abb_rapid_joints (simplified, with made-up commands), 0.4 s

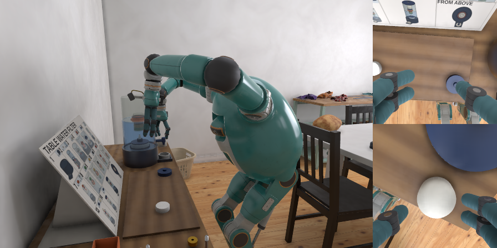R joints 106 94 -82 132 95 -76 120, 393 -276 63, 0 0 -100, 53 -85 0, 63, tips 0 -41 146, 12 39 147, -12 39 147. L joints 128 78 -79 113 -76 90 -25, 486 198 219, 15 0 -99, 1 -100 0, 49, tips 0 34 145, 12 -32 147, -12 -33 147. Torso joints 382. Base. Camera 515 1054 438, -19 -95 -23, -98 20 -2
T_ROB_R: MoveAbsJ [105.7,93.6,-82.2,131.5,94.6,-76.5,119.6], v10, fine, tool0;
T_ROB_R: g_MoveTo 63.1;
T_ROB_R: Set_thumb [0.0,-40.9,145.5];
T_ROB_R: Set_index [11.5,39.4,146.6];
T_ROB_R: Set_middle [-11.5,39.2,146.6];
T_ROB_L: MoveAbsJ [128.5,77.8,-78.6,113.1,-75.6,90.4,-25.5], v10, fine, tool0;
T_ROB_L: g_MoveTo 48.9;
T_ROB_L: Set_thumb [0.0,33.7,145.0];
T_ROB_L: Set_index [11.5,-32.0,146.6];
T_ROB_L: Set_middle [-11.5,-32.6,146.6];
Set_torso [382.0];
Set_base [0.0,0.0,0.0];

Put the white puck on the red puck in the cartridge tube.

T_ROB_R: MoveAbsJ [105.8,93.5,-82.2,131.6,94.6,-76.6,119.7], v10, fine, tool0;
T_ROB_R: g_MoveTo 63.3;
T_ROB_R: Set_thumb [0.0,-40.8,145.5];
T_ROB_R: Set_index [11.5,39.8,146.6];
T_ROB_R: Set_middle [-11.5,39.3,146.6];
T_ROB_L: MoveAbsJ [120.4,88.0,-83.1,116.1,-78.6,84.1,-35.1], v300, fine, tool0;
T_ROB_L: g_MoveTo 49.4;
T_ROB_L: Set_thumb [0.0,34.2,145.1];
T_ROB_L: Set_index [11.5,-31.4,146.5];
T_ROB_L: Set_middle [-11.5,-32.8,146.7];
